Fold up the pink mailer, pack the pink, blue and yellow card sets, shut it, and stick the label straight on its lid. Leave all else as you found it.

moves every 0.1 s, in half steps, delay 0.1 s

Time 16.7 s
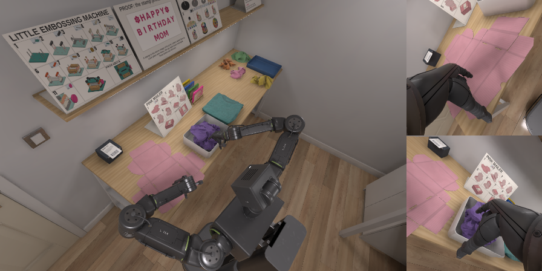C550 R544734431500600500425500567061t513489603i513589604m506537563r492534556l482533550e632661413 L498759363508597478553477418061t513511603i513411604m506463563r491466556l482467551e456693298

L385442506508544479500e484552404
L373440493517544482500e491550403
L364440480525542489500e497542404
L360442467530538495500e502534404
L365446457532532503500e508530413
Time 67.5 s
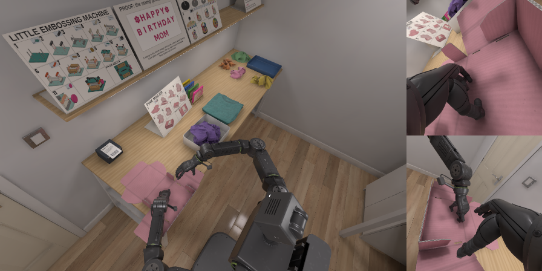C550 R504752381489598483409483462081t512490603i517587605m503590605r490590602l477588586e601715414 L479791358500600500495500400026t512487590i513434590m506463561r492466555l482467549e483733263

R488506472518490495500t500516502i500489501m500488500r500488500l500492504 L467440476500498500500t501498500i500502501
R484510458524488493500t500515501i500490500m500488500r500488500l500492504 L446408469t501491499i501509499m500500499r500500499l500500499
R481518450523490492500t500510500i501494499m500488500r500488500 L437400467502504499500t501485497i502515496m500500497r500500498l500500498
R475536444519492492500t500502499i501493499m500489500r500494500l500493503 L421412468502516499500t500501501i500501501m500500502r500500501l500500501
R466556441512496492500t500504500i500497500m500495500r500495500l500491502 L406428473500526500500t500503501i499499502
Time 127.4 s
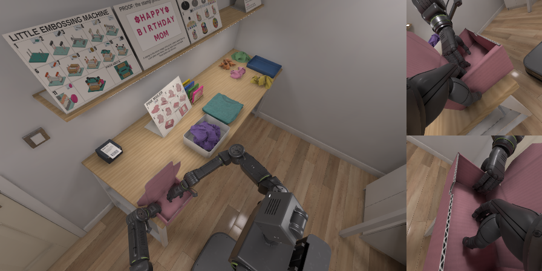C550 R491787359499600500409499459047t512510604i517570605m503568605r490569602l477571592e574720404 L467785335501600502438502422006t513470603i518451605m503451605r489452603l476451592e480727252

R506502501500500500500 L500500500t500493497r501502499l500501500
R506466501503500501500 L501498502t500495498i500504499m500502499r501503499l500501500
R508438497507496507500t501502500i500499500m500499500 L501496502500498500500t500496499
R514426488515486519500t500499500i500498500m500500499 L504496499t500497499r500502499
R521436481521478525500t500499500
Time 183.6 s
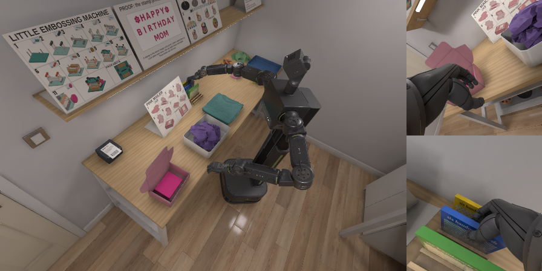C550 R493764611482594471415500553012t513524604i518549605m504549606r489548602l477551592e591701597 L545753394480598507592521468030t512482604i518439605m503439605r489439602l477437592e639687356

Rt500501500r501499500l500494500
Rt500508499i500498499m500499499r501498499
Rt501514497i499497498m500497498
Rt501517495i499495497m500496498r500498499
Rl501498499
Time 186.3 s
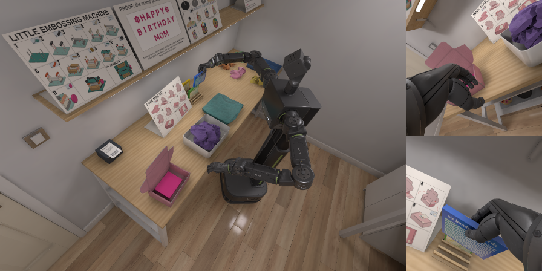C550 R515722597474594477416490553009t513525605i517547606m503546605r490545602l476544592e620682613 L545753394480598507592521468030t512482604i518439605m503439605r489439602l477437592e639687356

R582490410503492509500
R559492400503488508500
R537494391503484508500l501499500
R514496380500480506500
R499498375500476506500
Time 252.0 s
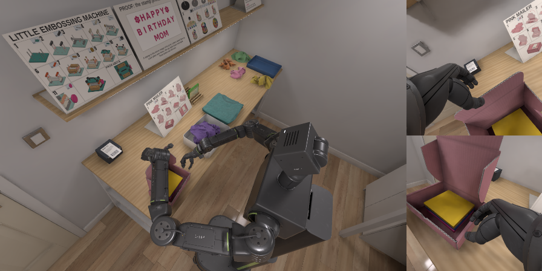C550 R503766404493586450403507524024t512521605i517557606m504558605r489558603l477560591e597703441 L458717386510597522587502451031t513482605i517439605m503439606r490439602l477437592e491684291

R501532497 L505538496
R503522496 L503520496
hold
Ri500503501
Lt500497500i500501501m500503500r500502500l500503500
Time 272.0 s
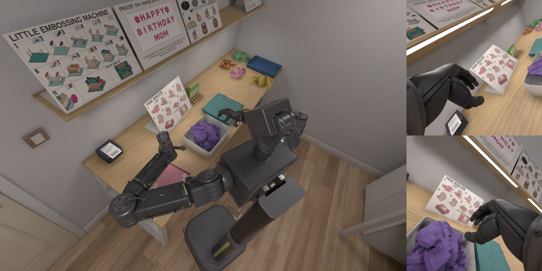C550 R552714467463591520437460566025t512521605i518558605m504558605r489558603l477560591e659683446 L473712414496590544537542417024t513479604i518443605m503442605r489442603l477440592e454676305

hold
R502500497 L502500497
R501508498e499510502 L501508498e499510502
R500524500e499526502 L500524500e499524502
R500540500e499542502 L500540500e500542500
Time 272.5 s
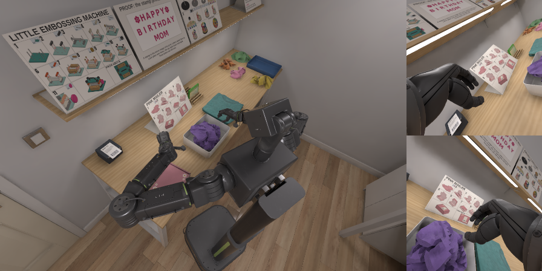C550 R552714467463591520437459566025t512521605i518558605m504558605r489558603l477560591e659683446 L473712413496590544537542417024t513479604i518443605m503442605r489442603l477440592e454677305

R501556498e498554499 L501556498e500554500
R502564497e499558497 L502564497e502558501
R502556497e498554499 L502556497e502554501
R501548498e500550500 L501550498e499550502
R501546498e499550502 L501546498e499550502
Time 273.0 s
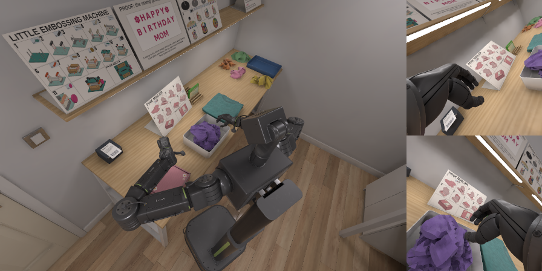C550 R552726467463591520437460566025t512521605i518558605m504558605r489558603l477560591e659694445 L473723413496590544537542417024t513479604i518443605m503442605r489442603l477440592e454687305

R501552498e499554502 L501550498e499552502
R501554498e500556500 L501554498e499556502
R501552498e500554500 L501554498e499556502
R501544498e499550502 L501546498e499552502
R501532498e499542502 L501532498e500542500
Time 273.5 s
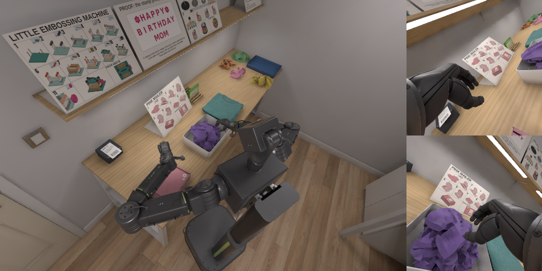C550 R552737467463591520437460566025t512521605i518558605m504558605r489558603l477560591e659705446 L473735414496590544537542417024t513479604i518443605m503442605r489442603l477440592e454698305

hold
hold
hold
L460510495503488507500
L418522493505474511500
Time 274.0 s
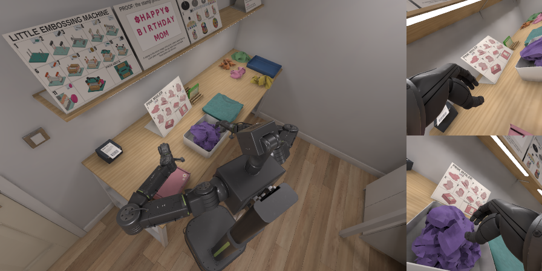C550 R552741467463591520437459566025t512521605i518558605m504558605r489558603l477560591e659710446 L472739414496590544537542418024t513479604i518443605m503442605r489442603l477440592e454703305

L386528490507466514500
L377530489509462516500
L376530491508462517500
L376530491508462517500
L377530492508462517500
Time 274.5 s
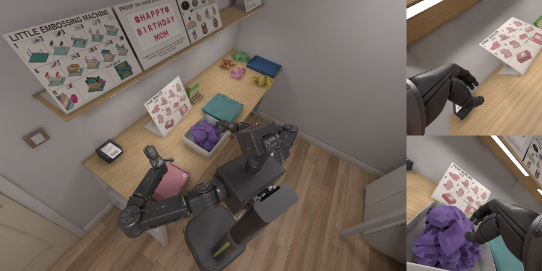C550 R552741467463591520437460566025t512521605i518558605m504558605r489558603l477560591e659710446 L447745412476586545552551431024t513479604i518442605m503442605r489442603l477440592e455705303

L376528491509462518500
L375528492509462518500e497528529
L375528492509462518500
L376528493508460517500
L384528493508462517500
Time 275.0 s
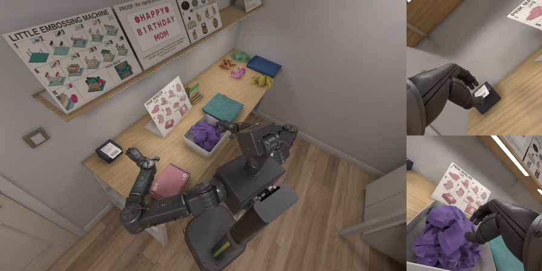C550 R552741467463591520437460566025t512521605i518558605m504558605r489558603l477560591e659711446 L419751411453579540561562450024t513479604i518442605m503442605r489442603l477440592e455710307

L420520494505474513500
L459510496503486507500
L489500498
hold
hold
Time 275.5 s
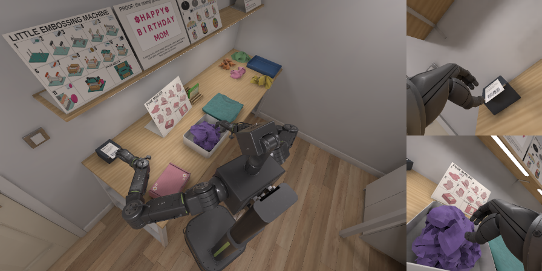C550 R552741467463591520437460566025t512521605i518558605m504558605r489558603l477560591e659711446 L406755410443575535564567461024t513479604i518442605m503442605r489442603l477440592e455716313

hold
hold
L500498500
hold
L500498500
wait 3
L487524508509500516500
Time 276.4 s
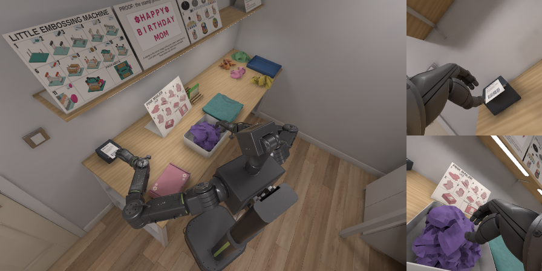C550 R552741467463591520437460566025t512521605i518558605m504558605r489558603l477560591e659711446 L405754410443575535564567461024t513479604i518442605m503442605r489442603l477440592e455716313

L473552518517500528500
L465576527523500537500e524578565
L463580530525500538500e531580579
L464564531517500531500
L464544529511502520500
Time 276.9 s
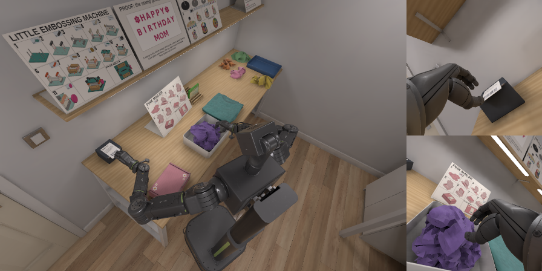C550 R552741467463591520437460566025t512521605i518558605m504558605r489558603l477560591e659711446 L399764414431558542550581470025t513479604i518442605m503442605r489442603l477440592e458726322

L460524526505500511500
L460514523
L472508517
hold
hold
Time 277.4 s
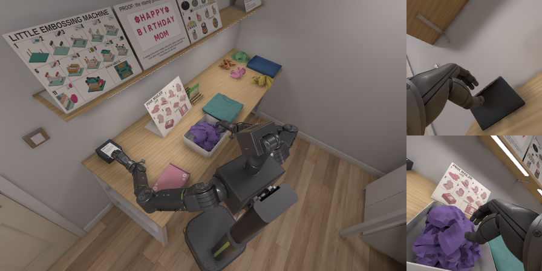C550 R552741467463591520437460566025t512521605i518558605m504558605r489558603l477560591e659711446 L391771420426550545542587474025t513479604i518442605m503442605r489442603l477440592e462733336

Lt500497500i500502500m500503500r500504500l500503500
Lt500495500i500504500m500505500r500506500l500505500
Lt500495500i500504500m500506500r500506500l500505500
Lt500496500i500505500m500506500r500506500l500505500
Lt500496500i500505500m500506500r500506500l500505500
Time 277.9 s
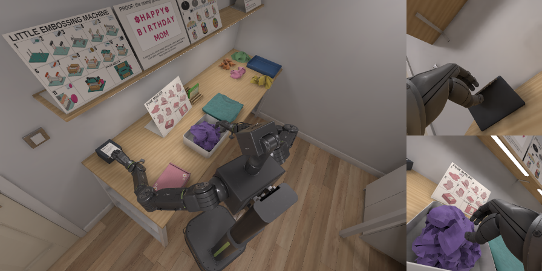C550 R552741467463591520437460566025t512521605i518558605m504558605r489558603l477560591e659711446 L390771421426550545542587474017t513475604i518446605m503447606r489447603l477445592e462733336

Lt500496500i500505500m500506500r500506499l500505500
Lt500496500i500505500m500506500r500506499l500505500
Lt500496500i500505500m500506500r500505500l500505500
Lt499496500i500505500l500505500
Lt500498500i500505500m500502499r500502500l500504500
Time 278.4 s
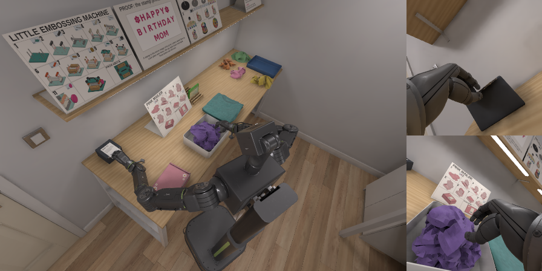C550 R552741467463591520437460566025t512521605i518558605m504558605r489558603l477560591e659711446 L390771421426550545542587474003t513470605i518453605m503455606r489456602l477452592e462733336

Lt500494498i500502499m500503498r500504500l500505500
L500498500t501488495i500504497m501504497
Lt502485494i499506496m501505497r501503499
Lr501504498
Lt501485495m500506498l500502500
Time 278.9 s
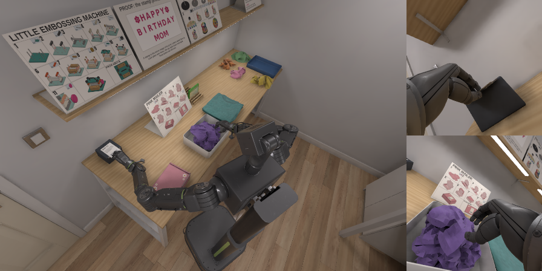C550 R552741467463591520437459566025t512521605i518558605m504558605r489558603l477560591e659711446 L390771421425550544542587474000t513468604i518457605m504456605r489459603l477459592e462733337

Lt501486495
Ll500501500
hold
L501500498
L505490496
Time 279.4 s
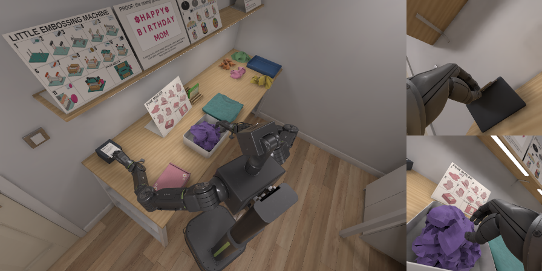C550 R552741467463591520437460566025t512521605i518558605m504558605r489558603l477560591e659711446 L390770421425549544542587474000t513467604i517457604m503456606r489459603l477460592e462733337

L509478494
L513464492
L521452487i500504499m501507497r501505497
L526444484i500506498m501505497r501503498
L528444483r500501500
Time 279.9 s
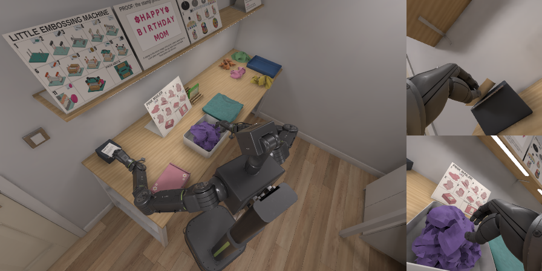C550 R552741467463591520437460566025t512521605i518558605m504558605r489558603l477560591e659711446 L392765419426550544542587474000t513465604i517456605m504458606r490463601l477460592e460731332

L532446478
L538446475
L550446469e487464448
L562448462
L573454453
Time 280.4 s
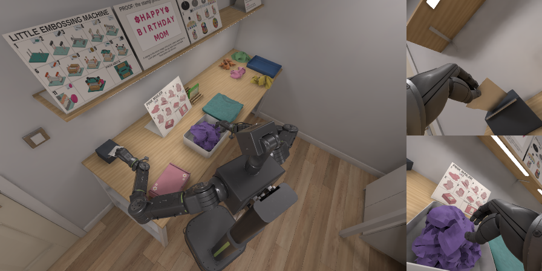C550 R552741467463591520437460566025t512521605i518558605m504558605r489558603l477560591e659711446 L400753414426550544543587474000t514465604i517456605m504458605r490462601l477460592e458725320

L584460448
L588462446
L586466448
L560476461
L531488480
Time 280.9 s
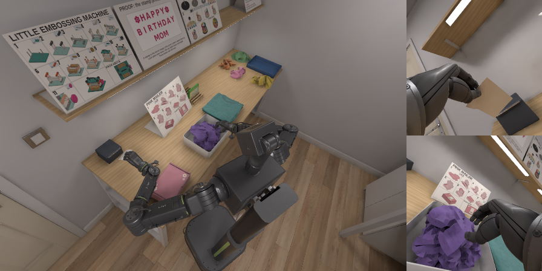C550 R552741467463591520437460566025t512521605i518558605m504558605r489558603l477560591e659711446 L418744403426550544543587474000t514465604i517456605m504458605r490462601l477460592e457717307

L509496494
hold
Lt500490496i500508497
B499500501
B495497508
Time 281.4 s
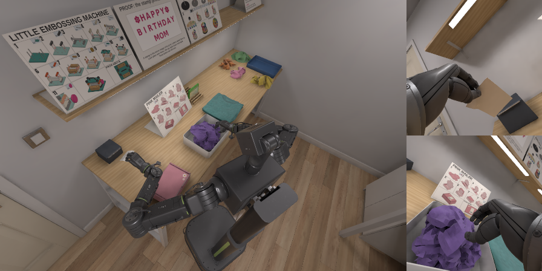C550 R551741467463591520437460566025t512521605i518558605m504558605r489558603l477560591e659711446 L420744402426550545542587474000t514465604i518456605m504458605r490462601l477460592e457716305

B488491522
B480485537
B472480550
B466476561
B463473568
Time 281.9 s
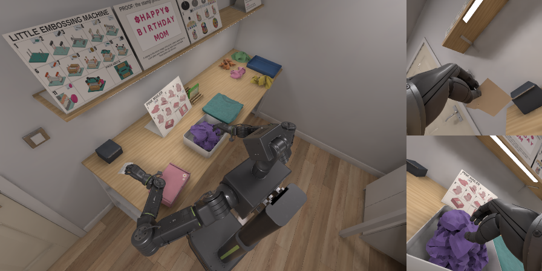C550 R548741458461591515429460558025t512521605i518558605m504558605r489558603l477560591e658710450 L425744378421550535545587479000t514465604i518457605m504458605r490462601l477460592e471716289

B462471571
B462471569
B465474564
B470478556
R500500500 B476483545
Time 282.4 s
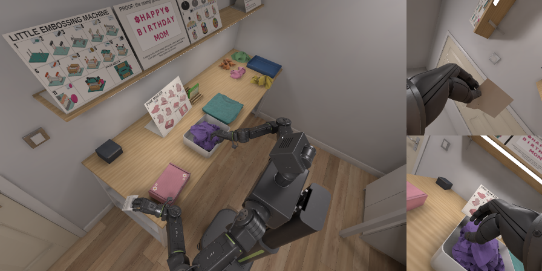C550 R544741440458591505417459538025t512521605i518558605m504558605r489558603l477560591e652711460 L446743332414550514549587491000t514465604i518457605m504458605r490462601l477460592e512716258

B483488530
B492494514
hold
hold
hold
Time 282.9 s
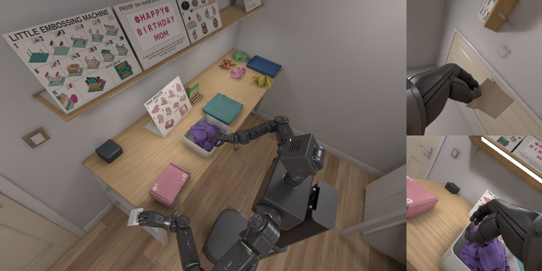C550 R544741435458591501414459532025t512521605i518558605m504558605r489558603l477560591e649711463 L454744319414550508549587495000t514465604i518457605m504458605r490462601l477460592e529716248

hold
hold
hold
hold
hold
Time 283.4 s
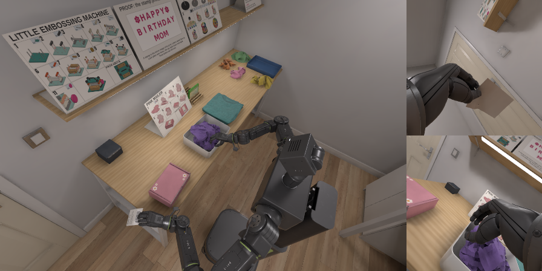C550 R544741435458591501414459532025t512521605i518558605m504558605r489558603l477560591e649711463 L454744319414550508549587495000t514465604i518457605m504458605r490462601l477460592e529716248

R461506483502486496500t500505500i500495500m500496500r500494500l500496500 L521500536498508501500
R424510468507470492500l500495500 L542500573497516502500
R393516458507458489500t500505500i500495500m500496500r500494499l500495500 L556500602494522501500
R384516454508456486500t500505500i500495500m500496500r500494499l500495500 L557500608494524501500
R382514450509454488500t500505500i500495500m500496500r500494500l500495500 L558500610494524501500e483538547
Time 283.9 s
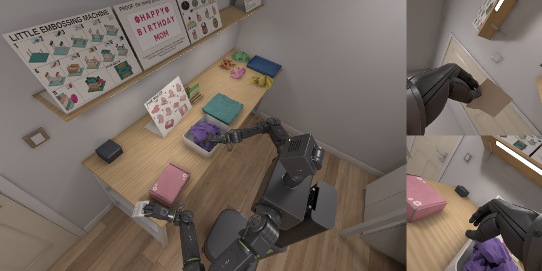C550 R531744430463593497408464515015t512526605i518553605m504553605r489551602l477554591e638716463 L460744332414550514548587489000t514465604i518457605m504458605r490462601l477460592e528720252

R383512449509454488500t500505500i500494500m500496500l500495500 L560500609495524503500e483536551
R383512449507454489500t500505500i500494500m500495500r500495500l500495500 L563498609495524503500e483536556
R384514451507456489500t500505500i500494500m500496500r500495500l501495500 L563500609495526503500e485536559
R384516451507456489500t500506500i500495500m500495500l501495500 L560500609494526501500
R383516452509456488500m500495500 L560500609494524501500
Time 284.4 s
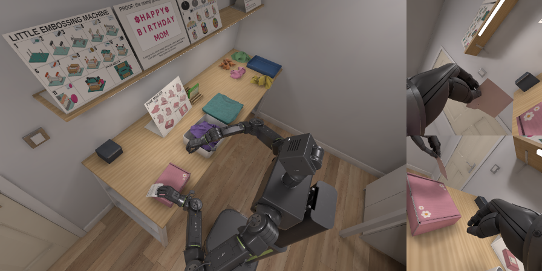C550 R505748419475596492405474482000t512533605i518544606m504547605r489543602l477546592e610717459 L473744356417549527544587476000t514465604i518457605m504458605r490462601l477460592e525728263

R382514450509456488500t500503499i500497499m499500500 L560500609494524501500
R388512454508458491500t501510497i499494498m500499499 L557500603495524503500e489528569
R423506466506470494500t501511496i499493498m500498499 L541498571497518502500
Rt501506498i499496499m500499500 L523498535
R492498493t501503499
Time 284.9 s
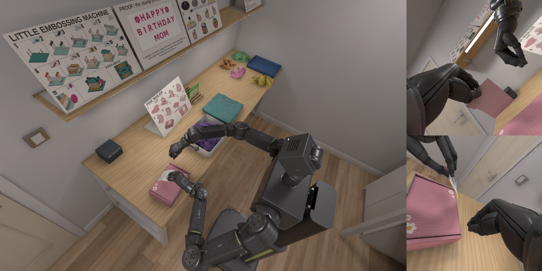C550 R483751410486599492413483454000t512537604i518543606m503544605r489542602l477544592e582713443 L483745377421549537538586466000t514465604i518457605m504458605r490462601l477460592e523735277

L505498501
Ri500497499
hold
Rt501504499
Rt501503499
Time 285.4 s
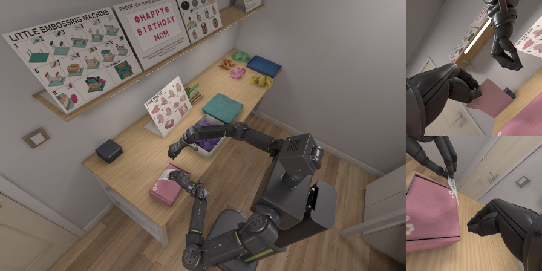C550 R482751410485599492413483453000t511536605i518542606m503544605r489542602l477544592e581713442 L484745378422550538538586466000t514465604i518457605m504458605r490462601l477460592e522735277

R503498501i500498500 Lt501489496i499506497m500506497
hold
R501498502t501504498
Rt501505498i499497499
R502498499
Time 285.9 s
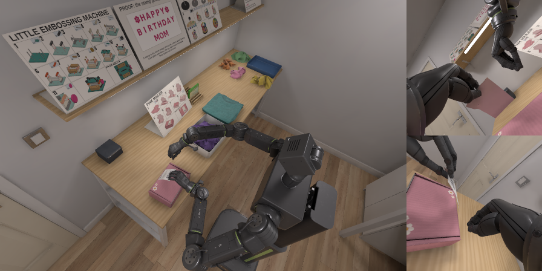C550 R482751410485599492413483453000t512536604i518543606m503544605r489542602l477544592e581713442 L484745378422550538538586466000t514465604i518456605m504458605r490462601l477460592e522735277

hold
R498502489 L503508501
R491512473 L501524502498498501500
R482520457498498501500 L500540500497498502500
R479526447 L500546500495498503500
R481522455 L503546498
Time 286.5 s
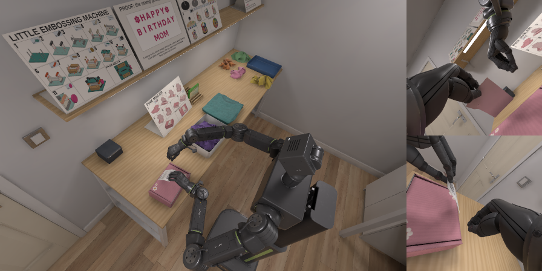C550 R480753406485598492414483453000t511536604i518543606m503544605r489542602l477544592e579713439 L484748378421549537538586466000t514465604i518456605m504458605r490462601l477460592e523737278

R491512473 L513540495
L521532493
L525528491
R501504490 L523526492e506506499
R495514471 L517524493499500498500
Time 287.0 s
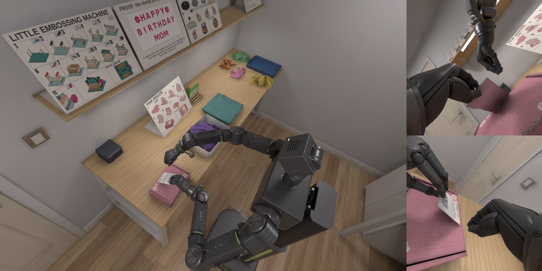C550 R478756401485598491414482452000t511536604i518543606m503544605r489542602l477544592e576715435 L485756377421549536537586464000t514465604i518456605m504458605r490462601l477460592e526740278

R489522453 L513522495
R487526445 L510520494498498497500
R486526443e475504461 L511518496498498497500
R487526445i500497499 L511518496498498497500
R490520455 L510514497498500497500e511512498
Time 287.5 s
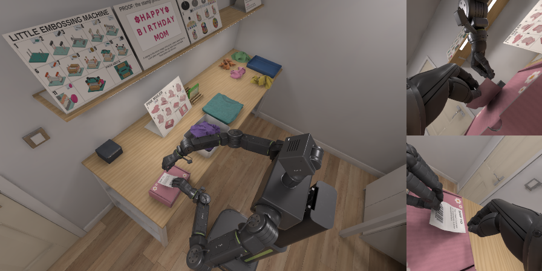C550 R475760393485598491414483452000t511536604i518543606m503544605r489542602l477544592e572717429 L488762375421551535539585464000t514465604i518456605m504458605r490462601l477460592e527741278

R496510472 L508508498
R500504488
hold
hold
hold
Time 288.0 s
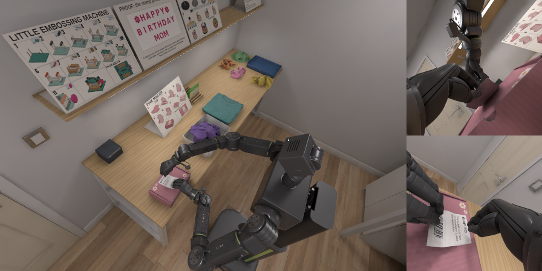C550 R473763386485598491414482452000t512536604i518543606m503544605r489542602l477544592e570717425 L490764375422553534540584463000t514465604i518456605m504458605r490462601l477460592e529743277

hold
hold
R505496501
hold
hold
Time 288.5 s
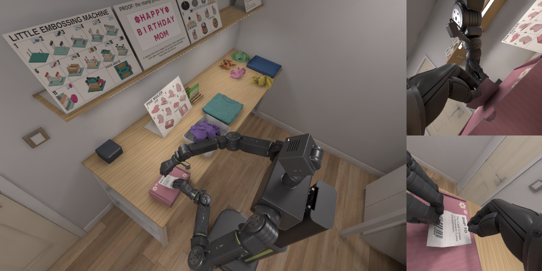C550 R473763386485598491414482452000t512536604i518543606m503544605r489542602l477544592e570717425 L490764375422553534540584463000t514465604i518456605m504458605r490462601l477460592e529743277

hold
R504514491 L503498501
R504528484
R503538482
R502536487
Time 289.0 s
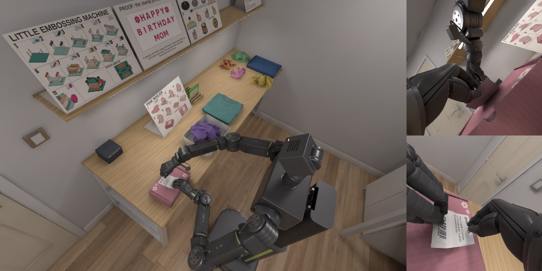C550 R474766385485598491414482452000t512536604i518543606m503544605r489542602l477544592e570718424 L490764375422553534540584463000t514465604i518456605m504458605r490462601l477460592e529743277

R503534494
R503530498
R504522500 L504504500498500497500
Rt502513494i499490496m500496498 L504510500495498491500
Rt504524487i498484492m501492496 L504514500492498486500
